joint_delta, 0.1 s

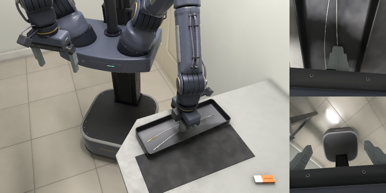R joints -29 35 10 83 -22 77 45, 445 5 241, 0 0 -100, 0 -100 0, 110. L joints 18 34 -16 97 -13 40 -72, 427 427 22, 0 0 -100, 77 64 -1, 0. Torso joints 492. Camera 957 432 731, -66 -18 -73, -26 97 0

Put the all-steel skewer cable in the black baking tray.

L501503500501500497501514
